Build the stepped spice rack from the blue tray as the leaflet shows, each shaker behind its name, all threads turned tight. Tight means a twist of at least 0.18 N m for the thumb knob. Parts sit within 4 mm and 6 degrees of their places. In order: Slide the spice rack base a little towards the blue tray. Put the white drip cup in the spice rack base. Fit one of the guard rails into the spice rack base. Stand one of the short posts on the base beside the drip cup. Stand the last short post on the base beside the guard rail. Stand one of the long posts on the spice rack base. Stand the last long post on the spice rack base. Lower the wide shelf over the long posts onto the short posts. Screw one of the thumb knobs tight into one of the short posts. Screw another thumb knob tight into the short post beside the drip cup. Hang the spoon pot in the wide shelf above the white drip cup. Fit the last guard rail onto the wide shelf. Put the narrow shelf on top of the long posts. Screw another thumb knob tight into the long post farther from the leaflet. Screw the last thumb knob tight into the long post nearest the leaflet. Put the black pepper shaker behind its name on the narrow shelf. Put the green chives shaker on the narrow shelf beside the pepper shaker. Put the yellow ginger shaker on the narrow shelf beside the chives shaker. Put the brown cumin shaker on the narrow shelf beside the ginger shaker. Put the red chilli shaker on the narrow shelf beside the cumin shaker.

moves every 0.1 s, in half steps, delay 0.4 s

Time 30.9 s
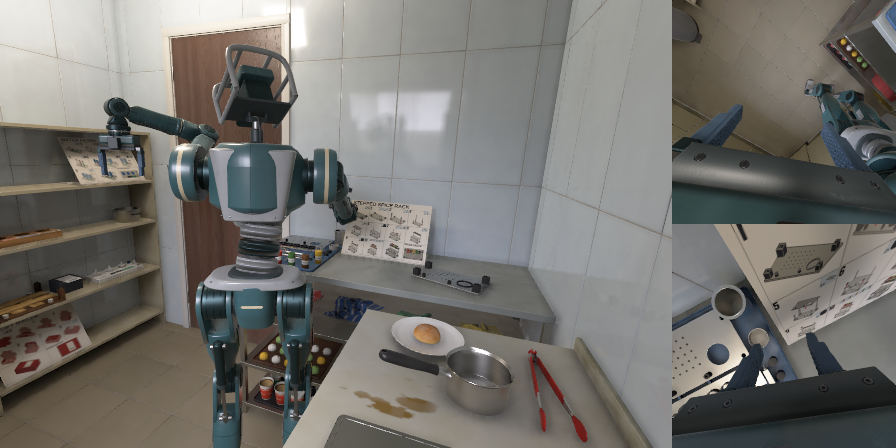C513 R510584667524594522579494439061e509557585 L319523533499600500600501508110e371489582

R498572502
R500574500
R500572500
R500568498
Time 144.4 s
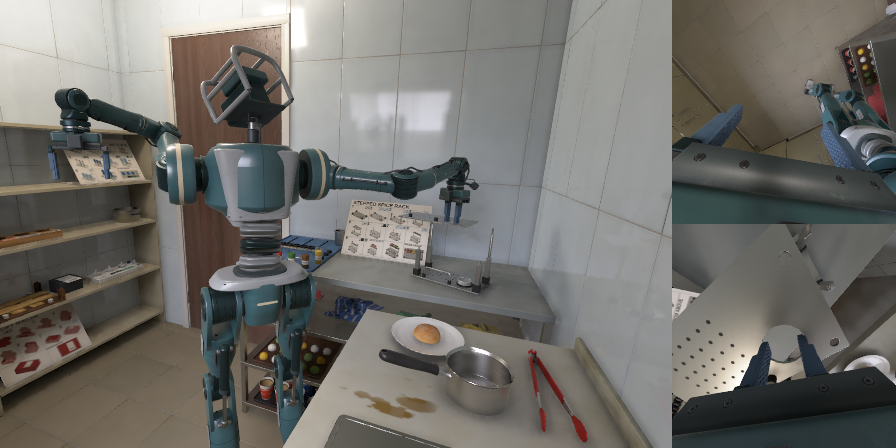C513 R622562560499600502546502411038e559520522 L315523491500600500590500544110e346489557

hold
hold
hold
hold
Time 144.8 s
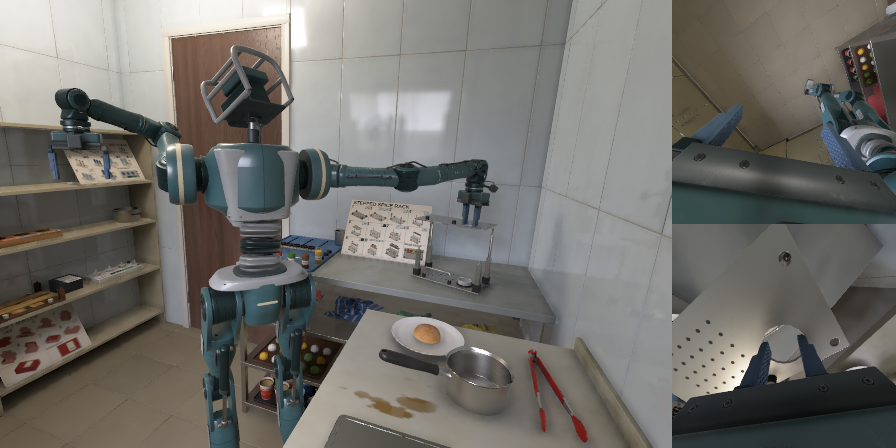C513 R632563557500600502545502411038e561517534 L315523492500600500590500544110e346489557

hold
hold
R500502500
R500508500
R500516502
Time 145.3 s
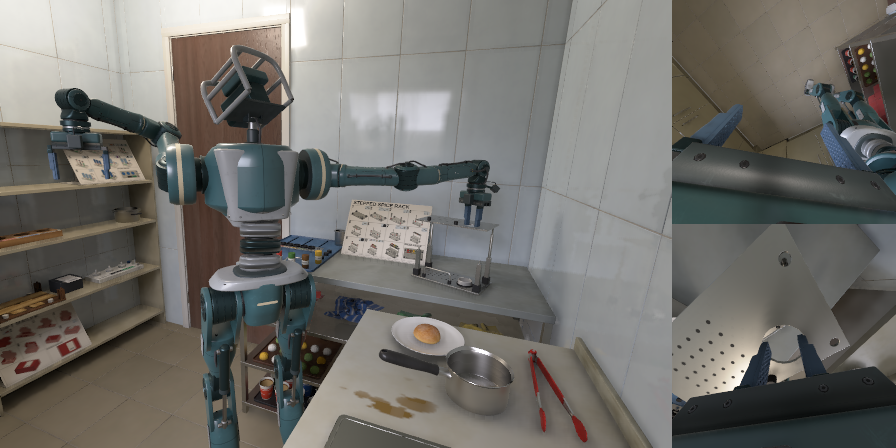C513 R633563557501600501545501411038e561517534 L315523491499600500590501544110e346489557

R500520502504500501500
R500524502
R498524500
R498522500
R498516500
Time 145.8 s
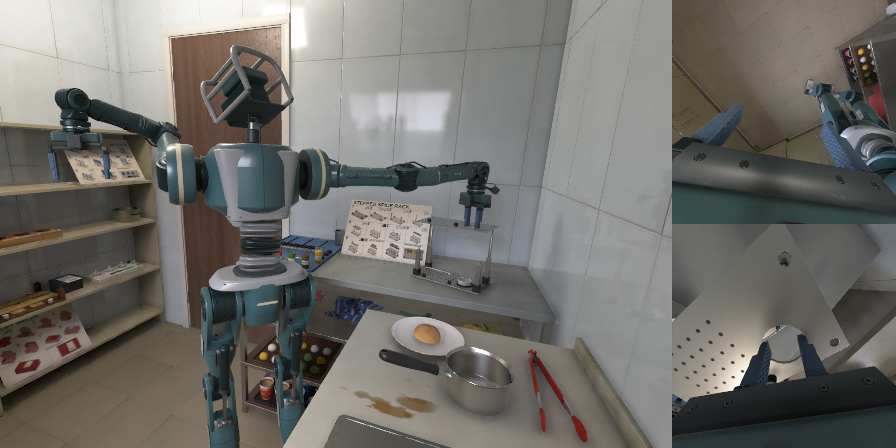C513 R633566557501600501545501411038e561519534 L315523491499600500590501544110e346489557

R500510500
R500504500
hold
hold
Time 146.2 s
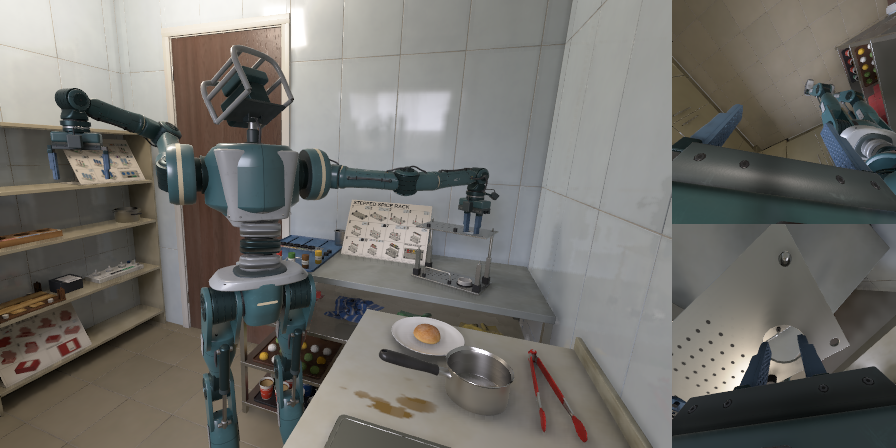C513 R633572557501600502545502411038e561522534 L315523491499600500590501544110e346489557

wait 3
R498504500
R498512500
R500524500
R500532500
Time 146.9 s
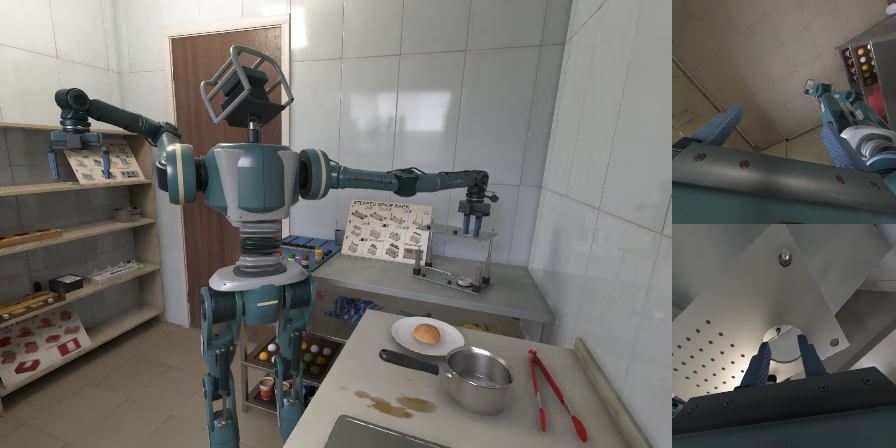C513 R633573558501600502545502411038e561522534 L315523491499600500590501544110e346489557

R498540502
R498542500
R498542500
R500540500
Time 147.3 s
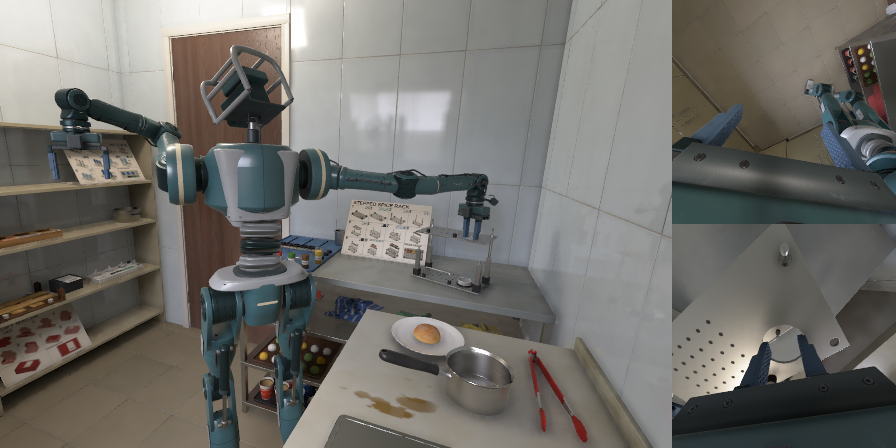C513 R633578558501600502545502411038e561525534 L315523491499600500590501544110e346489557

R500538502
R500536500
R498530500
R498520502
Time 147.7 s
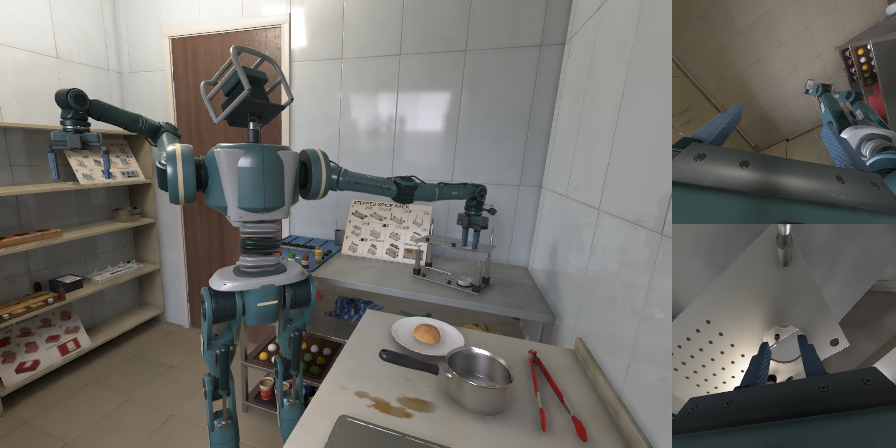C513 R633588558501600502545502411038e560530535 L315523491499600500590500544110e346489557

R498512502
R500506500
R500502500
hold
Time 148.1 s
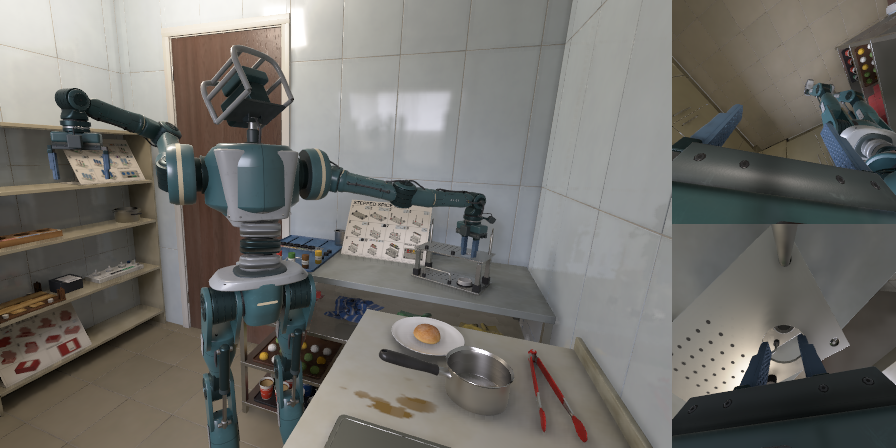C513 R633595558501600502545502411038e560533537 L315523491499600500590501544110e346489557

hold
hold
hold
hold
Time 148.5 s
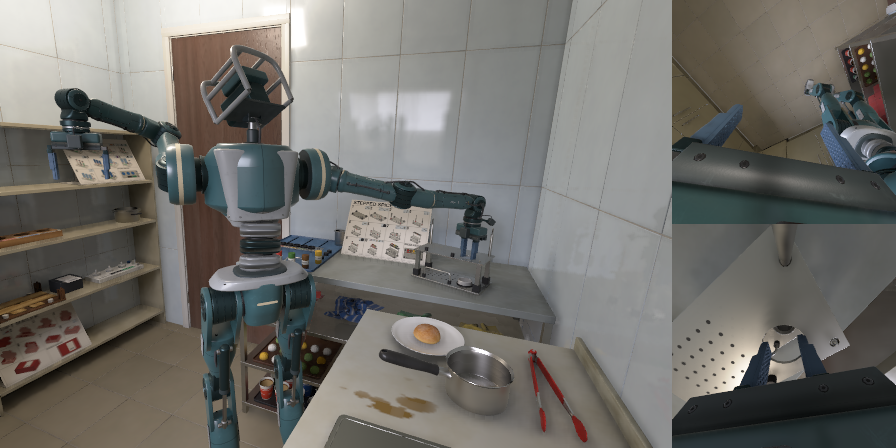C513 R633596558500600503545502411038e560533538 L315523491499600500590500544110e346489557

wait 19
R500500500502500500490
R500500500502500500490
R500500500500502500490
R500500500500502500494
R500500502500500500500
R500500500
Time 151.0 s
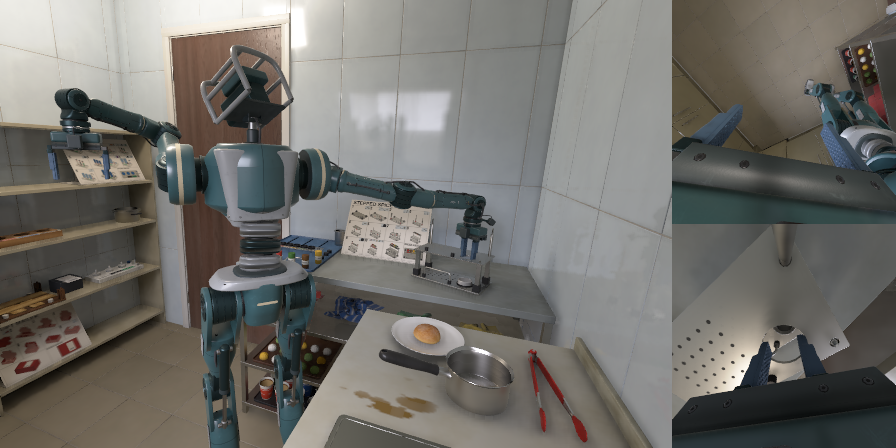C513 R633596558500600503545503411028e560533538 L315523491499600500590500544110e346489557

R500498500
R500492500
R500484500
R500470498
R500458500
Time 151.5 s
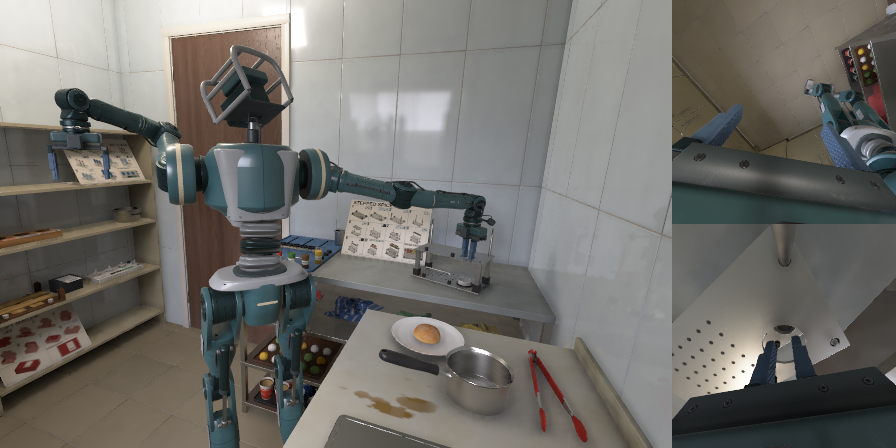C513 R633596558500600503545503411023e560533538 L315523491499600500590500544110e346489557

R500448500
R498444500
R500454498
R500470500
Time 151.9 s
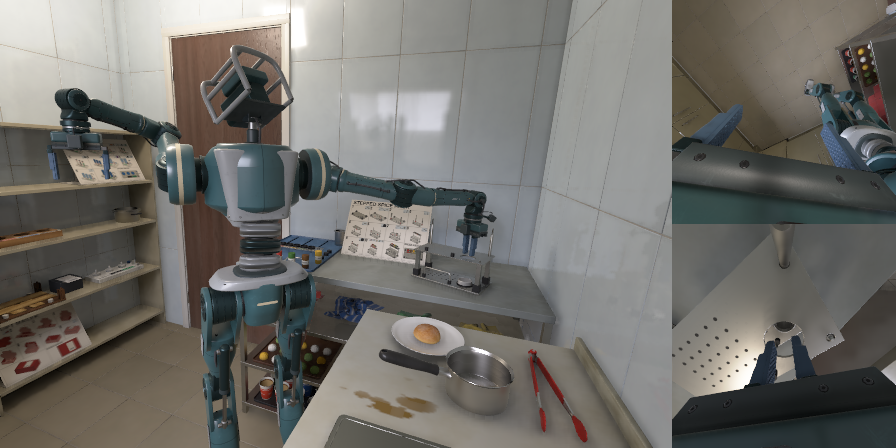C513 R633588558500600503545503411023e560531536 L315523491499600500590501544110e346489557

hold
R500498500
hold
hold
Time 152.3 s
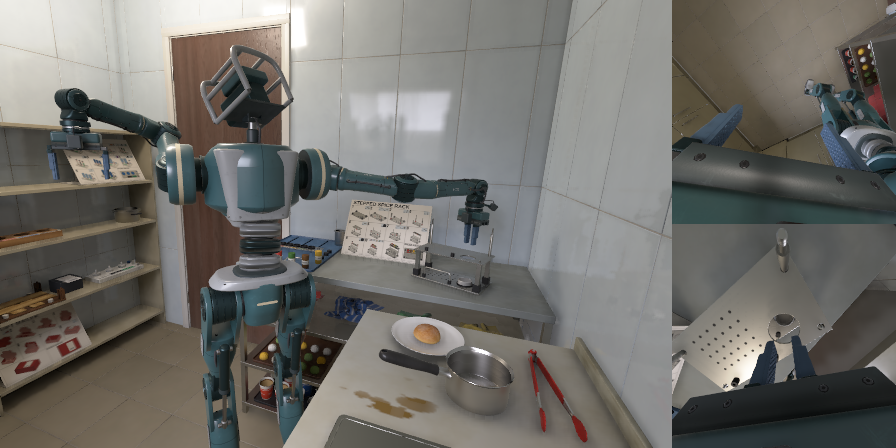C513 R633579558500600503545503411023e561526534 L315523491499600500590501544110e346489557

B500499502
B497497512
B494493529
B491489546
B489486556
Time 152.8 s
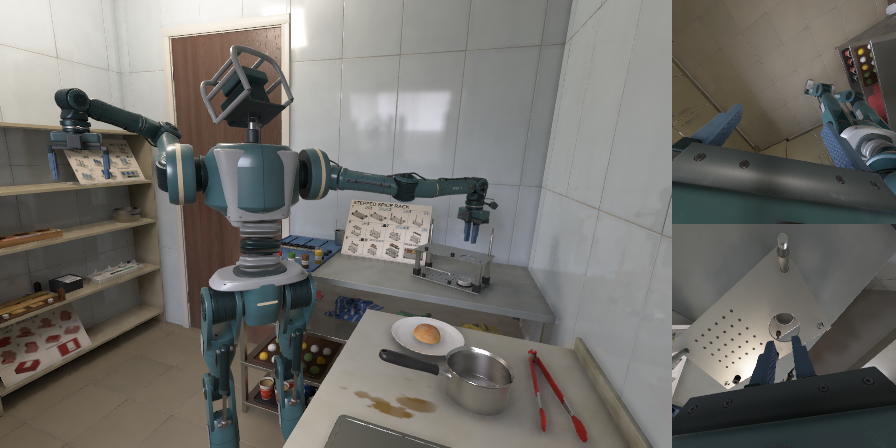C513 R633579557500600503545503411023e561526534 L315523491499600500590500544110e346489557

B488485558
R500500500 B489486553
B492490540
B496495521
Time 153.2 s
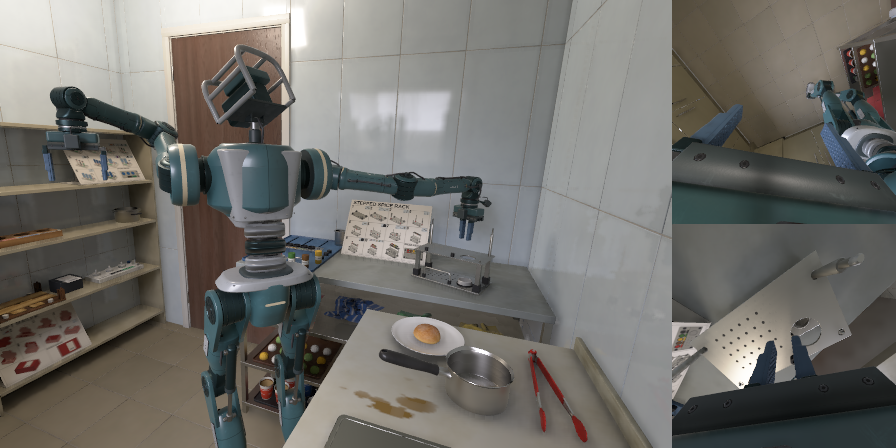C513 R631579576500600503553503415023e562526548 L322523478500600500585500552110e346489544

hold
hold
hold
hold
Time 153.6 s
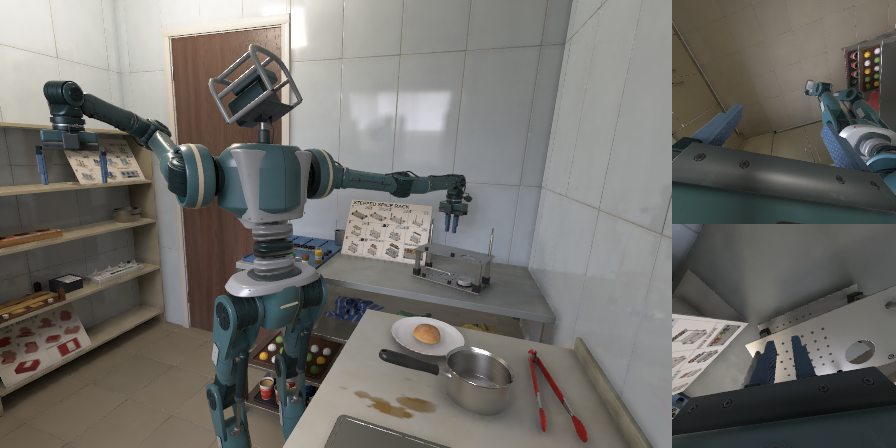C513 R627580601499600503565503424023e562526562 L334522461499600500577501564110e348489531

R500498500500500500512
R496488501500496500500
R489472505500492500500
R481446507500484500500
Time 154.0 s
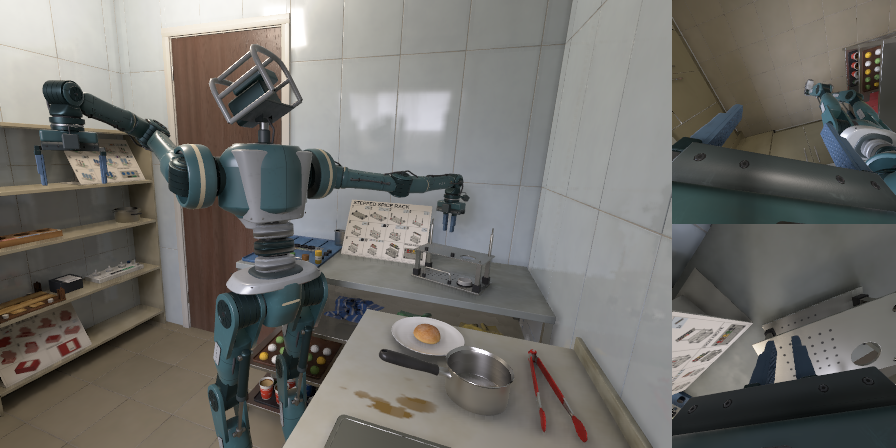C513 R626579601500600503565503424023e562526561 L333523461500600500577500564110e347489531

R472426512500476500500
R464430513500470500500
R460446515500468500500
R459470517500466500500
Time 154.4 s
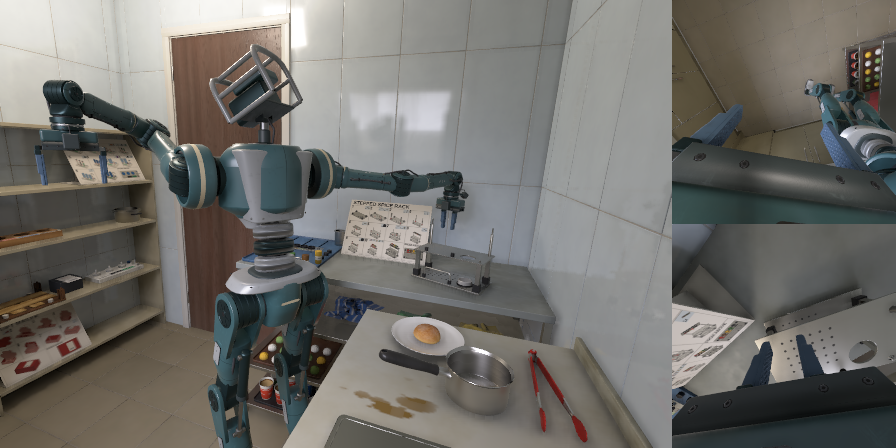C513 R624573602500600503570503428035e562524558 L334523461499600500577501564110e348489531

R457490518500464500500
R457500518500464500500
R457502518498464500500
R457504516498464502500
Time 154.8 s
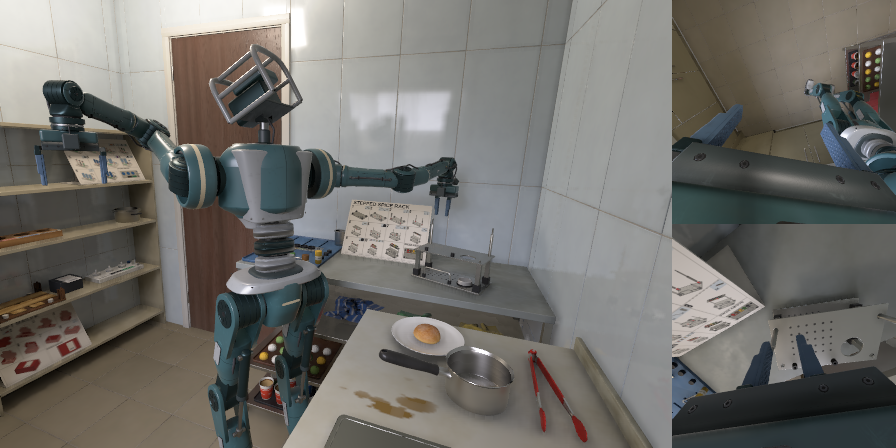C513 R615561606500600503586502450035e563521553 L334523461499600500577501564110e348489531

R457508518500464502500
R457514518500464500500
R457516518500464500500
R457514518500464500500
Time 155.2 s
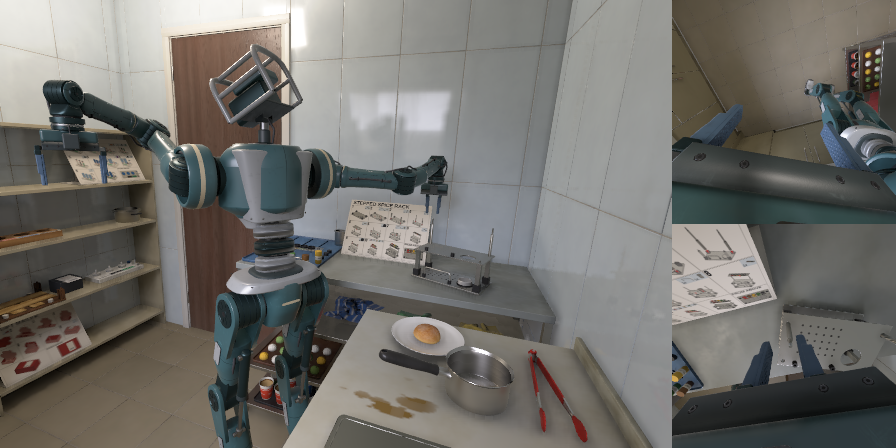C513 R607561609500600502596501471035e563523549 L334523461500600500577501564110e348489531

R457516518500464500500
R457516518500464500500
R457516516500464500500
R457514516500464500500
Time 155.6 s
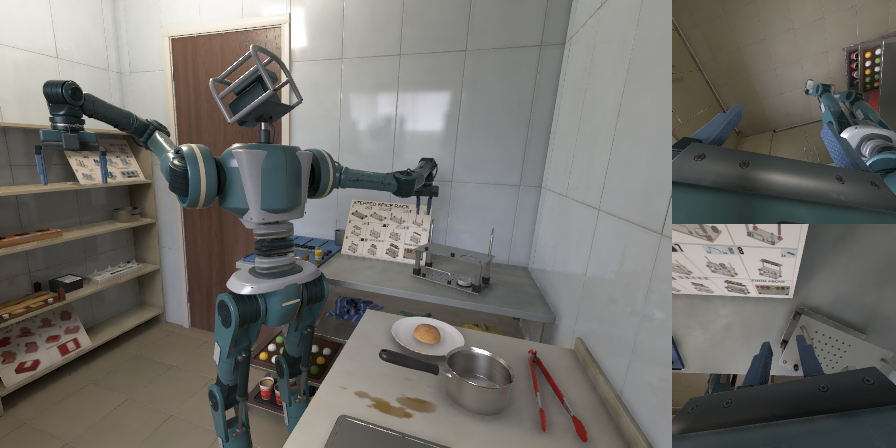C513 R597564613500600502600500498035e562525547 L334523461500600500577501564110e348489531

R457516518500464502500
R457516518500464502500
R455516518500464500500
R455514518500464500500
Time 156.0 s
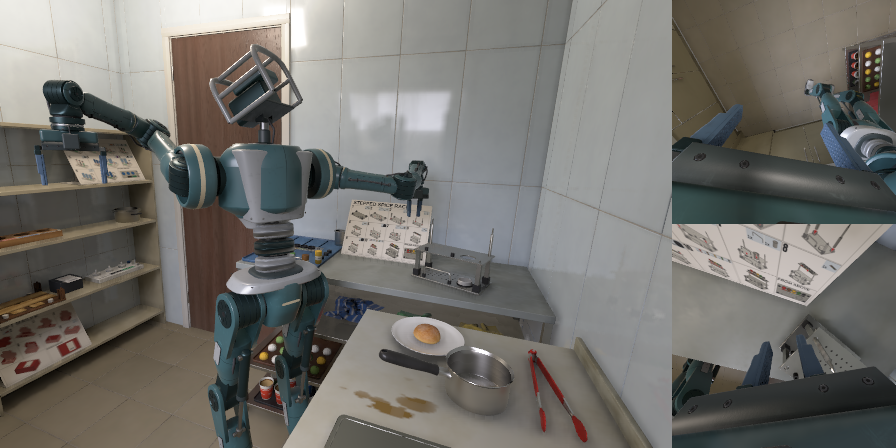C513 R587568617500600502596499528035e562527547 L334523461500600500577501564110e348489531

R457514518500464500500
R459516519500464500500
R457516518500464500500
R455514518500464500500
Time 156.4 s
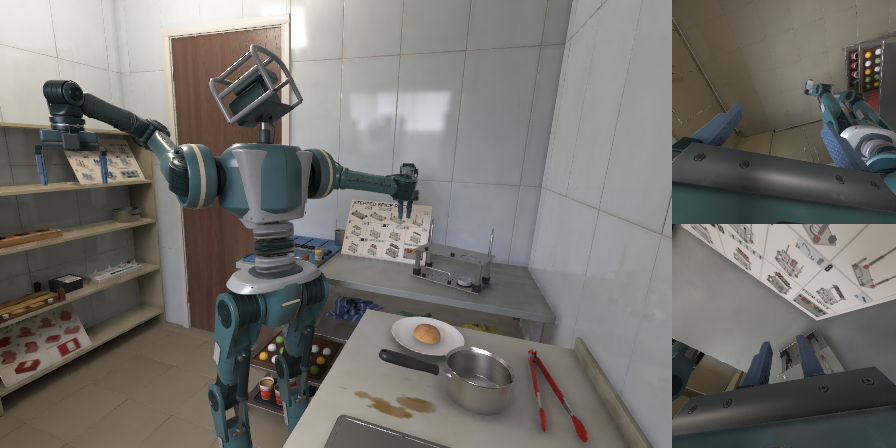C513 R577571622500600502585499553035e562528548 L334523461500600500577500564110e348489531

R457516518500464500500e499510510
R457516516500466500500
R457516516500466500500
R457514518500464500500
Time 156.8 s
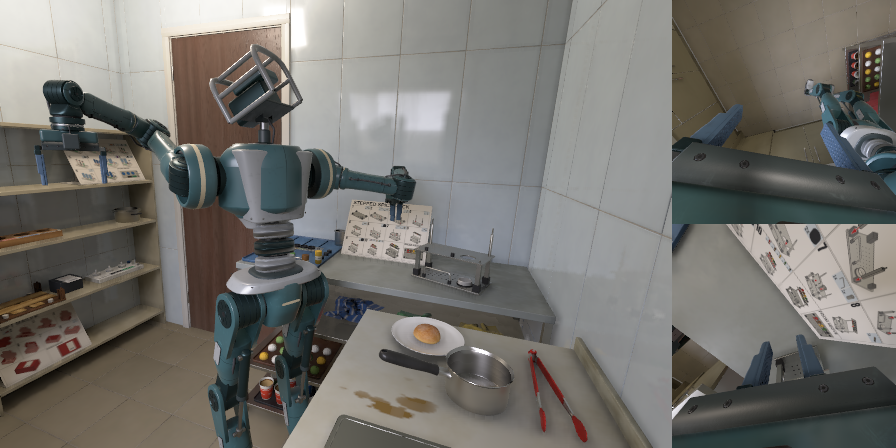C513 R569574625500600502570499572035e562528550 L334523461500600500577501564110e348489531

R457514518500464500500
R457516518500464500500
R457516518500464500500
R457516518500464500500e499504522
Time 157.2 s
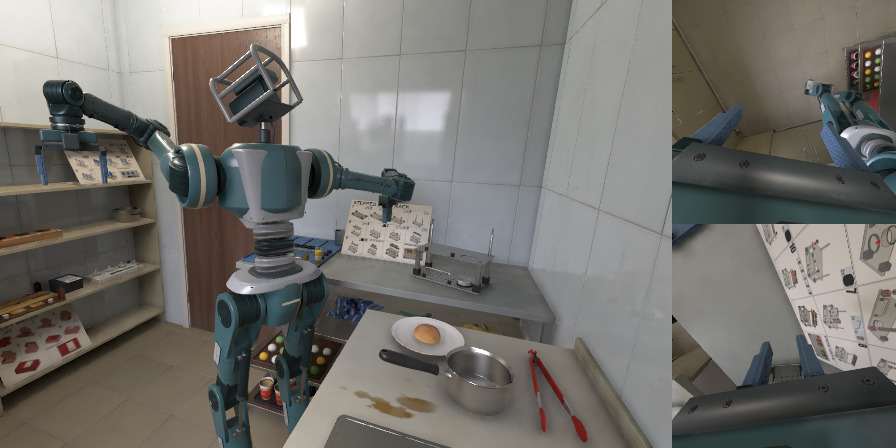C513 R560577629500600502548498588035e562529553 L334523461500600500577500564110e347489531

R457516518500464502500e497508524
R457514518500464502500
R457514518500464500500
R457516516500464500500
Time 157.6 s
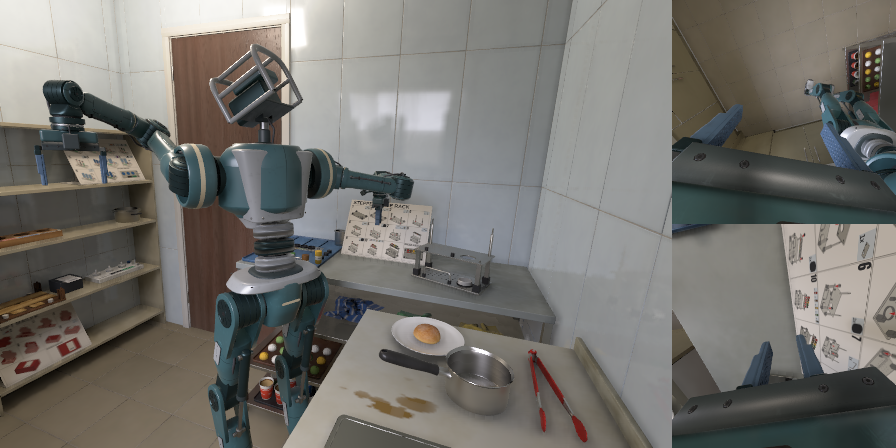C513 R550581633500600502523498597035e562529558 L334523461500600500577501564110e348489531

R457516518500464500500
R457516518500464500500
R457514518500464500500e494502531
R457514516500464500500
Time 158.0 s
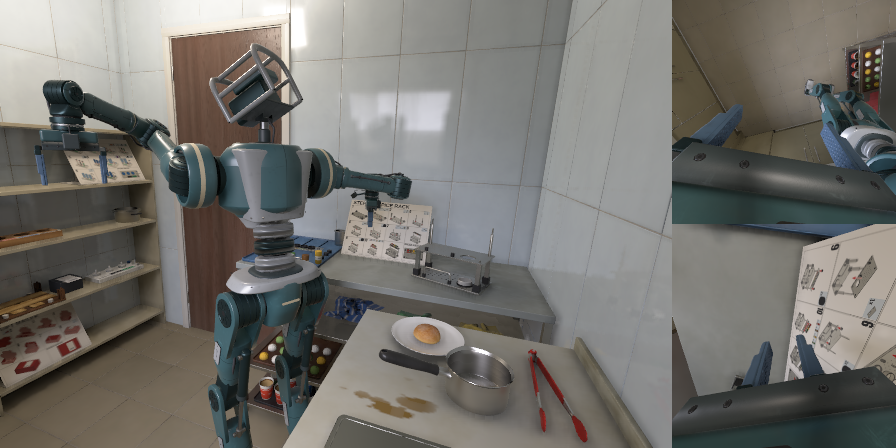C513 R541584637499600502496498600035e561528563 L334523461500600500577500564110e347489532

R455516516500464500500
R457516518500464500500
R457516518500464500500
R457514518500464500500
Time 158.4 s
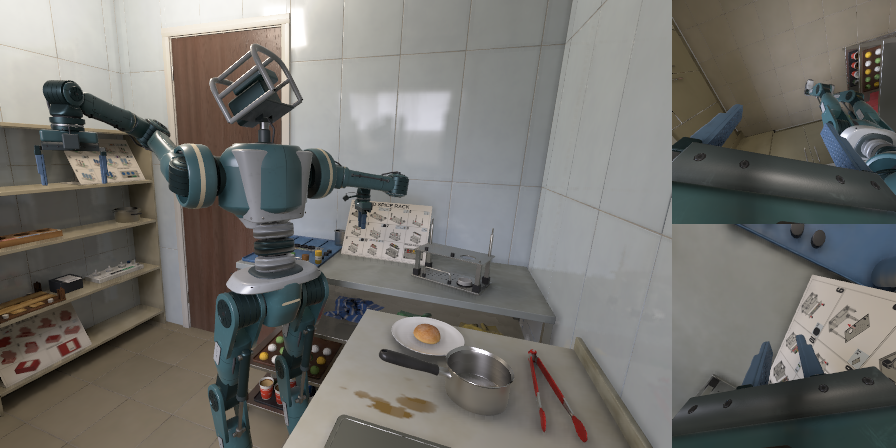C513 R532587641499600501469498595035e560528570 L334523461500600500577500564110e348489531

R457514516500464500500
R457516518500466500500
R457516518500466500500e485496536
R457514518500464502500e483498536
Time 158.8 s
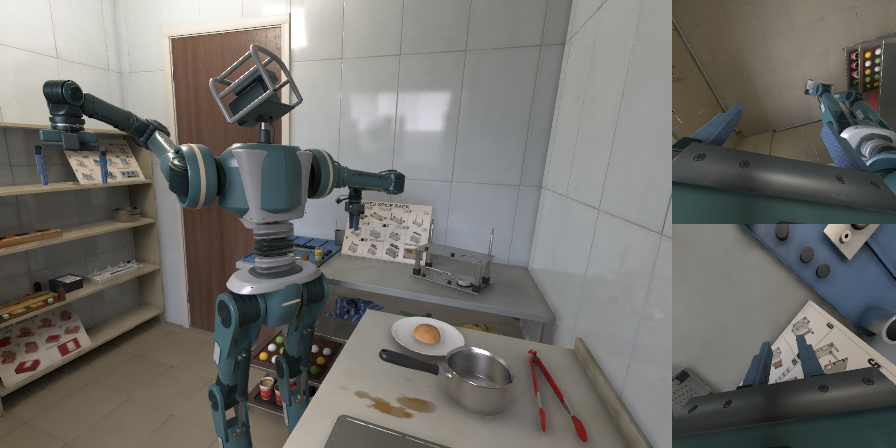C513 R522591645499600501444499583035e558526578 L334523461500600500577501564110e348489531

R457514518500464502500e483496534
R457516518500464500500
R455518516500464500500
R457528516502464500500
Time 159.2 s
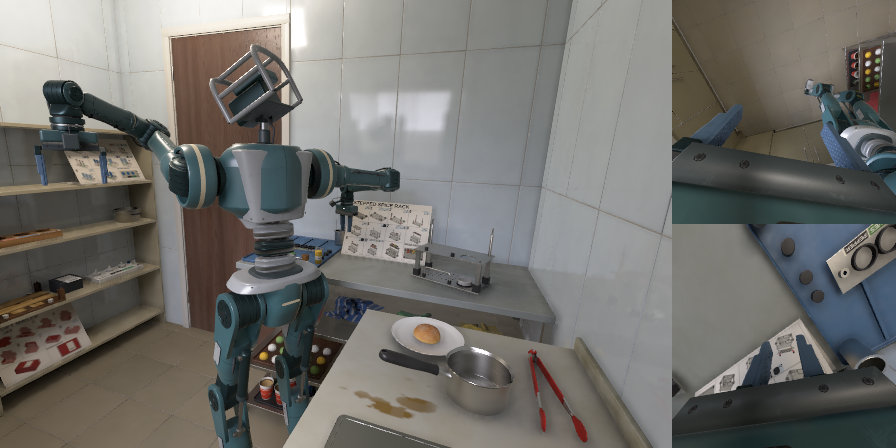C513 R513594649499600501424499565035e554525587 L334523461500600500577500564110e348489531

R459544519502466500500
R461562517500468500500
R464574515500470500500
R474562511500478500500
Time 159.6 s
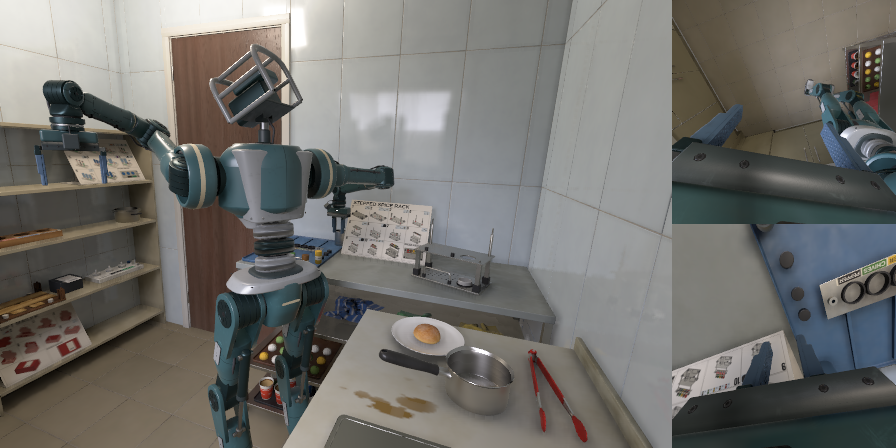C513 R503598653499600501409499542035e549522596 L333523461500600500577500564110e347489531

R483538506500486502500
R494516503
hold
R500500500
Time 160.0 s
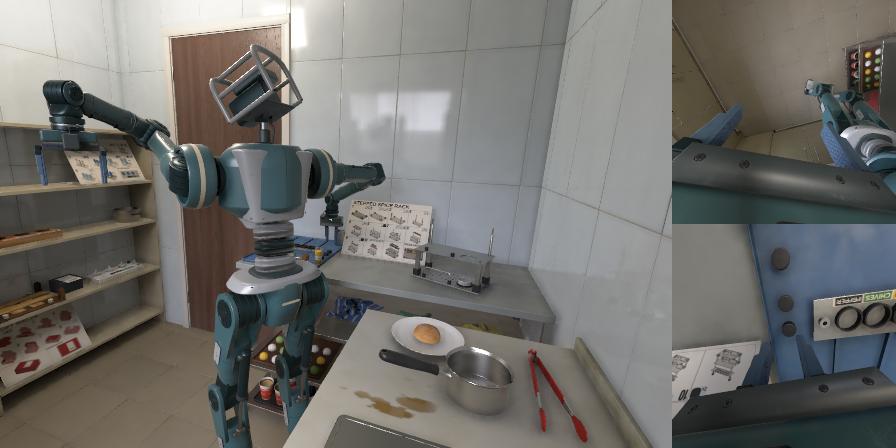C513 R496612656499600501402499522035e540520607 L333523461500600500577500564110e348489531

hold
hold
R500506500
R500514500
R500524500500498498500
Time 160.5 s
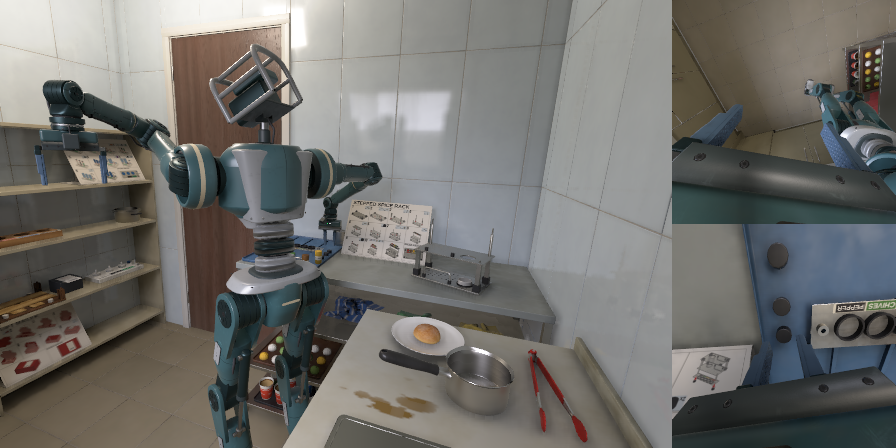C513 R495615656499600501402498520035e539520608 L334523461500600500577500564110e348489531

R500530500
R500532500e489510509
R500528500502500500500e491512505
R500518500e494508503
R500510500
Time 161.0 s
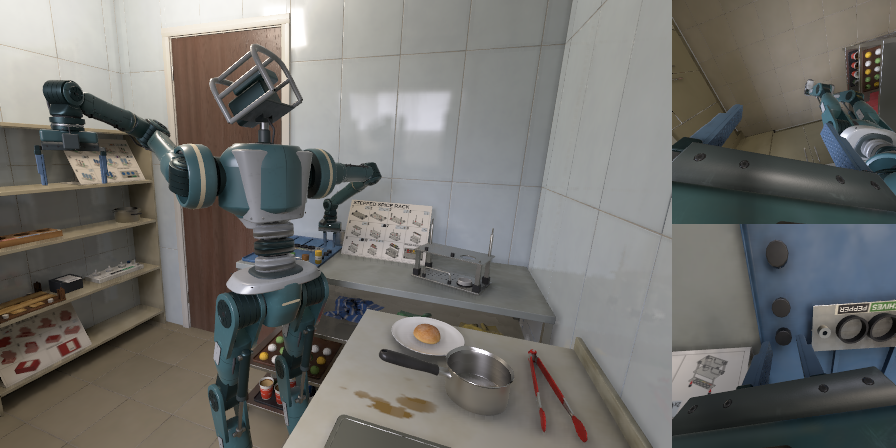C513 R495618656499600501402499519035e536521611 L334523461500600500577500564110e348489531

hold
hold
hold
R500500500500500500466
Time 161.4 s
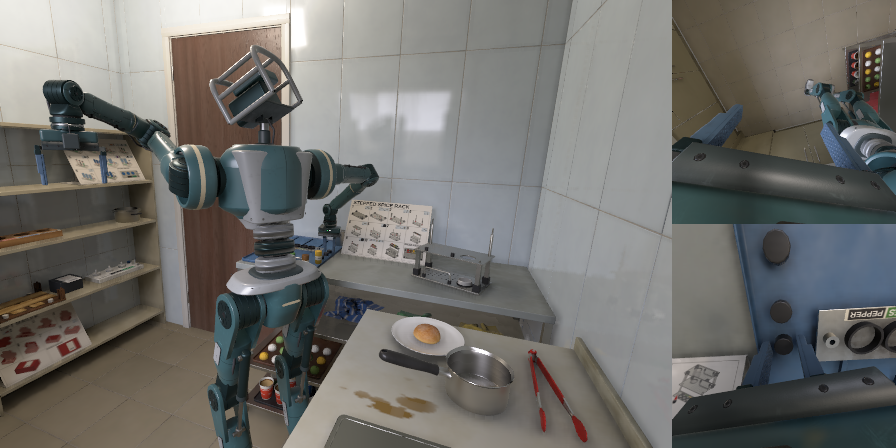C513 R495624656499600502402499519035e535522612 L334522461499600500577501564110e348489531

hold
hold
hold
hold
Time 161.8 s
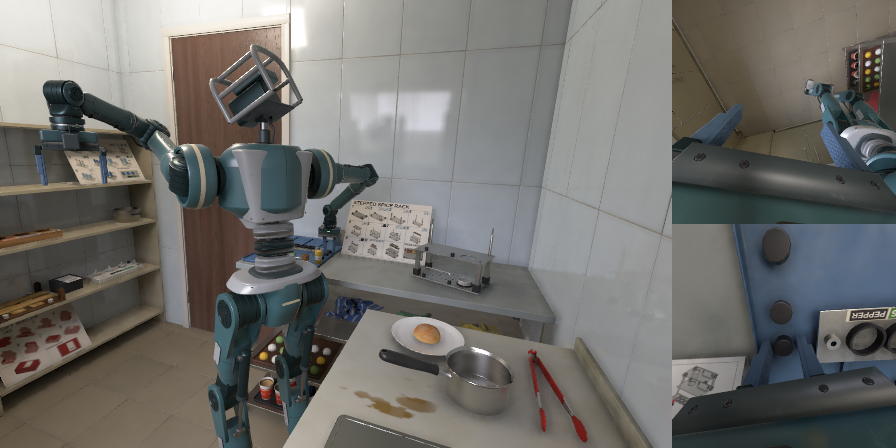C513 R495624656499600502402499519032e535522612 L334523461500600500577500564110e348489531

hold
R500496500
R500490500
R500474500
R500454500
R500432500
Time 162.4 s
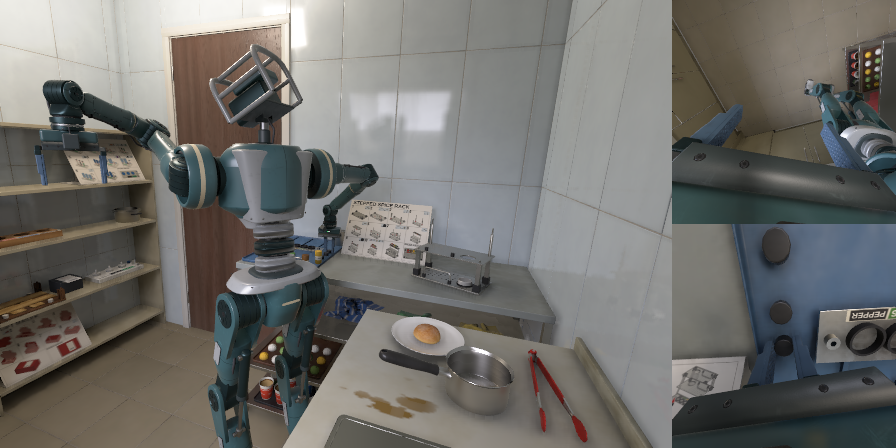C513 R494624656499600502402499519025e535522612 L334523461500600500577500564110e348489531

R500416500
R500408500
R500406500
R500420500
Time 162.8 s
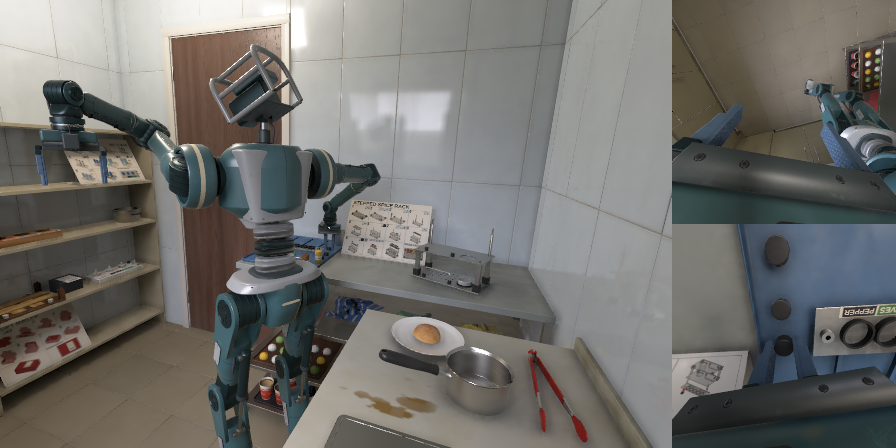C513 R495616656499600502402499519025e539521608 L334523461500600500577501564110e348489531

R500442500
R500468500
R498488500
hold
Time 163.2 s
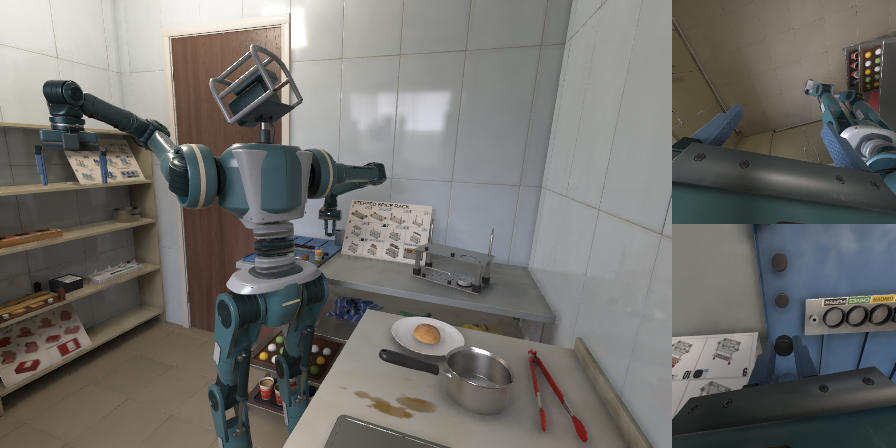C513 R495596656499600502402499519025e545520602 L334523461500600500577501564110e348489531

R500500500
hold
B500500496
B500500486
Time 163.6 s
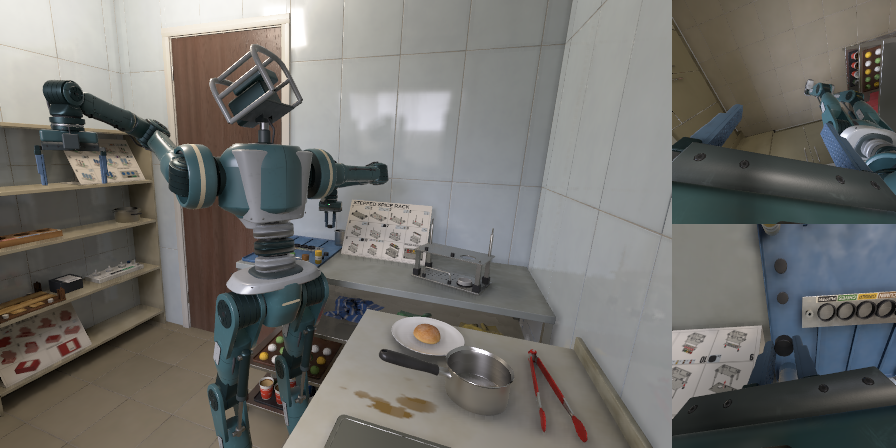C513 R495590656499600502402499519025e545520601 L334523461500600500577501564110e348489531

B500500471
B500500457
B500500444
B500500435
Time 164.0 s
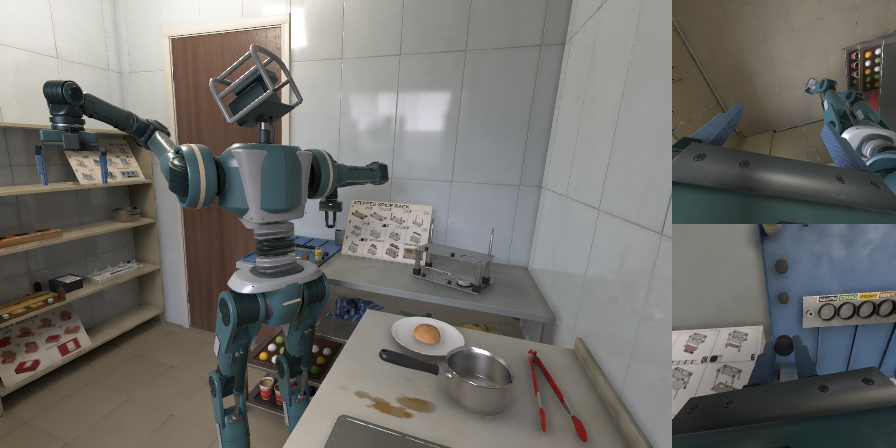C513 R499590655499600502402499521025e547520600 L332523464500600500579500562110e348489533

B500500430
B500500429
B500500430
B500500435
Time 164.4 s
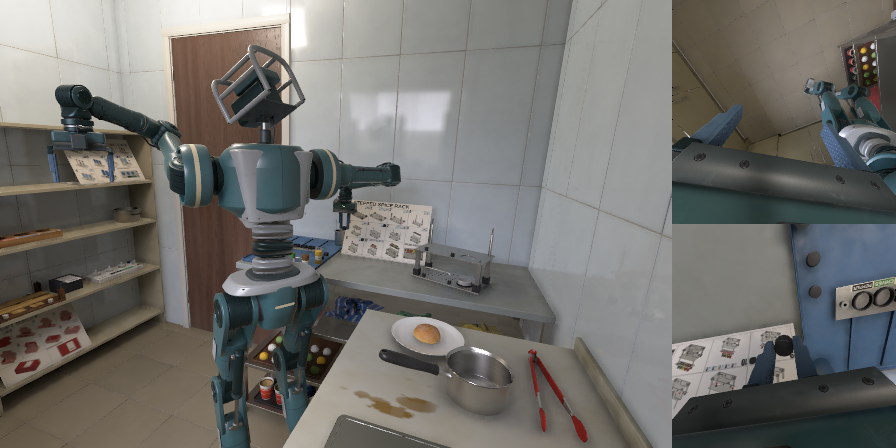C513 R520590646500600502406499535025e560520583 L327523482500600500587500550110e353489549

B500500443
B500500455
B500500469
B500500484
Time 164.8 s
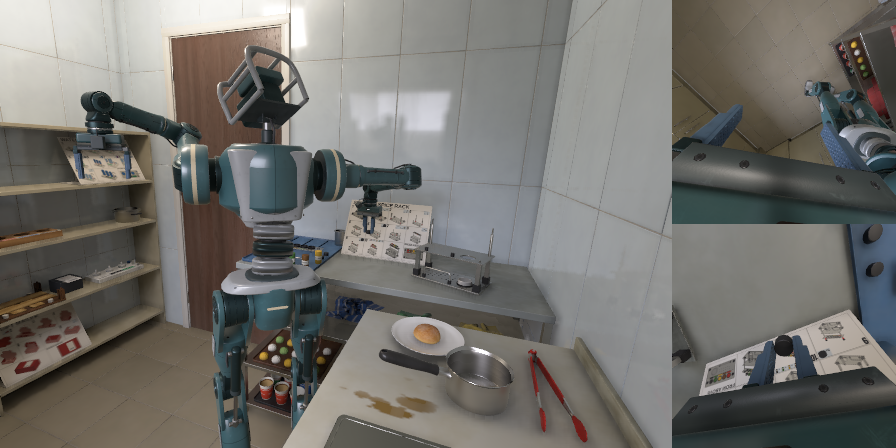C513 R548590628500600502416499554025e574520558 L325523507500600500595501531110e364489568

hold
hold
hold
hold
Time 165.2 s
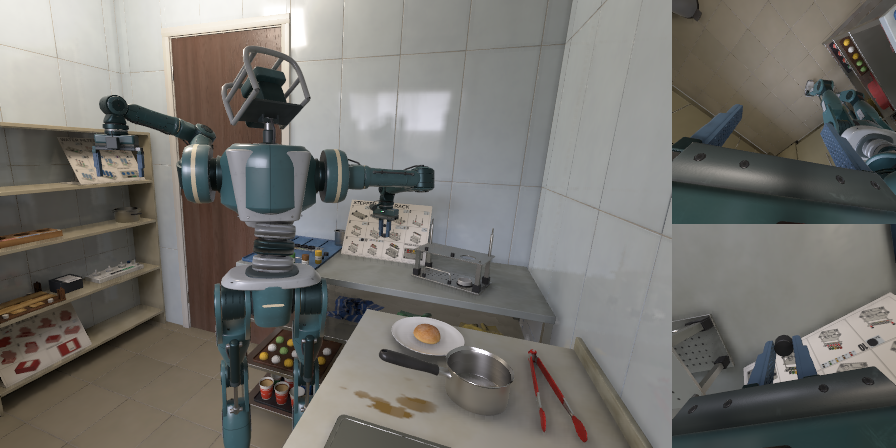C513 R560590617500600502422499562025e579520545 L326523520499600500598501521110e371489576

hold
R505498495500504500500
R512498485500508500500
R526496471500516500500
R538494459500522500500
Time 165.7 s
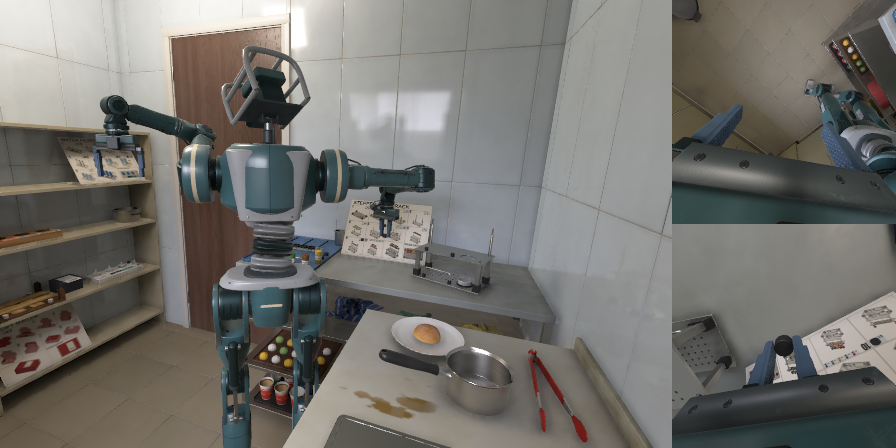C513 R559590617500600502422499562025e579520545 L326523520499600500598501521110e371489576

R545492452500526500500
R545492450500528500500
R545492450500530500500
R547492448500530500500
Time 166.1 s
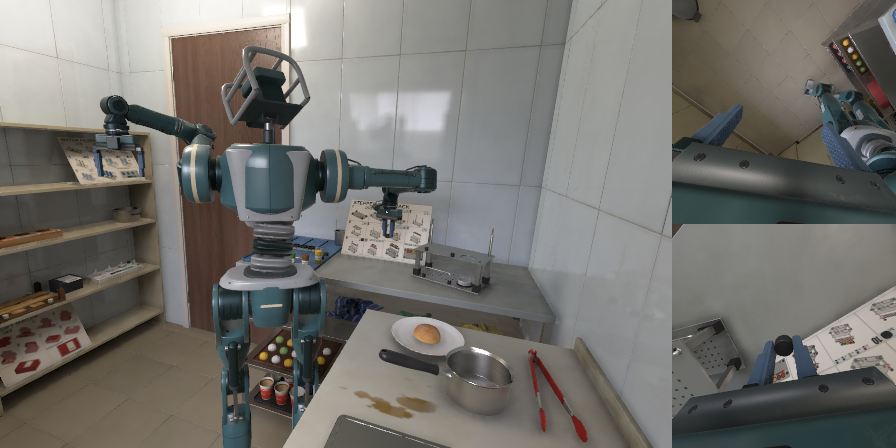C513 R565590612500600502429499570025e580520538 L326523520499600500598500521110e371489576

R547492448500528500500e496510443
R547492450498528500500
R547492450498528500500
R545494450500528500500
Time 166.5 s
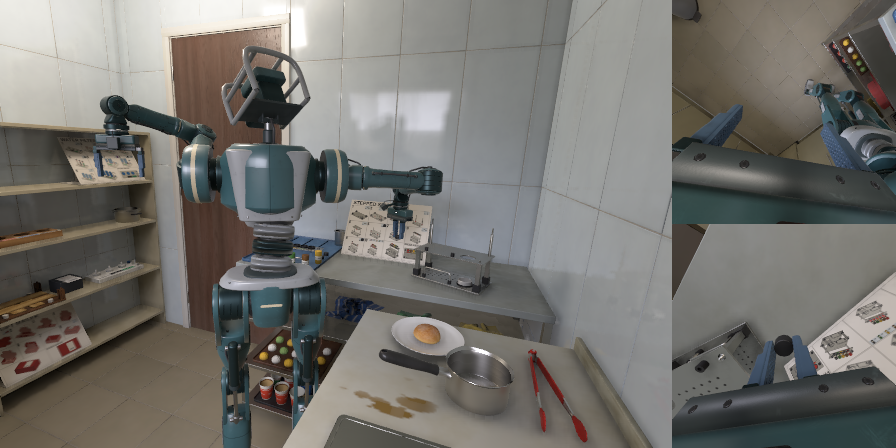C513 R576588599500600502448498586025e580520525 L326523520499600500598500521110e371489576

R543500451500528500500
R538504457500524500500
R528506470500516500500
R517506482500510500500e496510487
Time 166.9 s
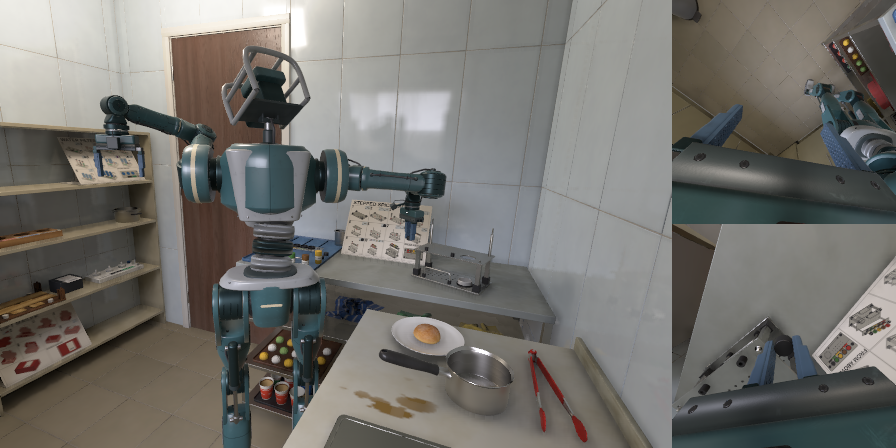C513 R585586590500600502465498594025e578521514 L326523520499600500598500521110e371489576

Re499506496
hold
R500500500
hold
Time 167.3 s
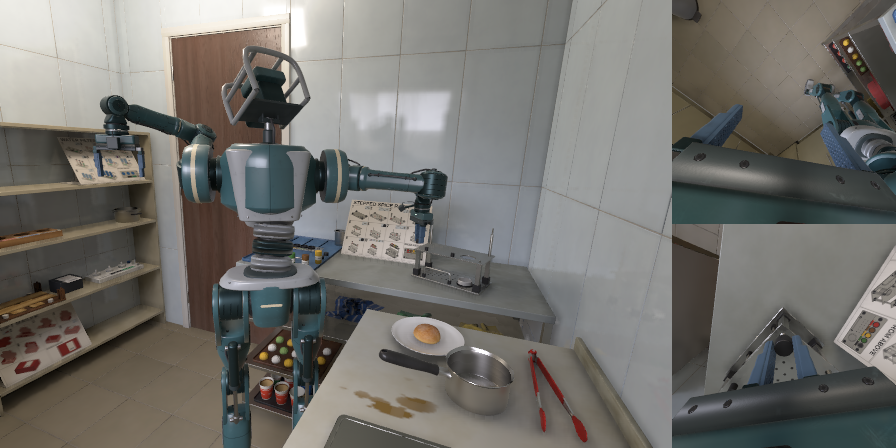C513 R591587583500600502478498597025e577522508 L326523520499600500598500521110e371489576

hold
R500504502
R498508502
R498512502
R498516502500498500500
